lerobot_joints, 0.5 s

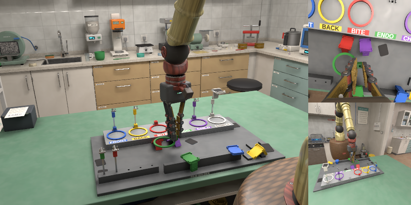R joints 4 21 36 91 1 32 -3, 581 -31 80, 0 1 -100, -2 -100 -1, 13. Torso joints 357. Base. Camera -114 394 483, 84 -42 -34, -46 -89 -3
{"j1.pos": 3.6, "j2.pos": 20.9, "j3.pos": 35.6, "j4.pos": 90.8, "j5.pos": 0.7, "j6.pos": 32.4, "j7.pos": -2.8, "grip.pos": 10, "t1.pos": 356.8, "forward.pos": 0.0, "left.pos": 0.0, "turn_left.pos": 0.0}

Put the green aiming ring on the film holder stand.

{"j1.pos": 7.2, "j2.pos": 29.1, "j3.pos": 30.5, "j4.pos": 79.7, "j5.pos": 0.4, "j6.pos": 40.4, "j7.pos": -40.9, "grip.pos": 7, "t1.pos": 356.8, "forward.pos": 0.2, "left.pos": 0.0, "turn_left.pos": 0.0}
